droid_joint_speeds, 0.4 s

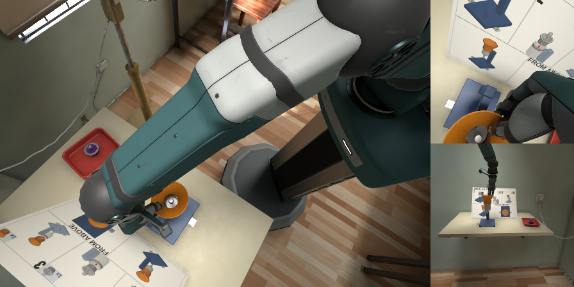R joints -14 56 76 48 -13, 595 137 213, -54 -27 -80, 71 36 -60, 0, tips 16 38 125, 20 55 125, 4 52 126. Torso joints 799. Base. Camera 531 220 787, -18 -36 -92, -97 20 11

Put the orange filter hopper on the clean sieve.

[0.24, -0.16, 0.33, -0.17, 1.94, 1.00, 0.000, 0.000, 0.000, 0.000, 0.000, 0.000, 0.000, 0.000, 0.000, 0.000, 0.000, 0.000, 0.000]
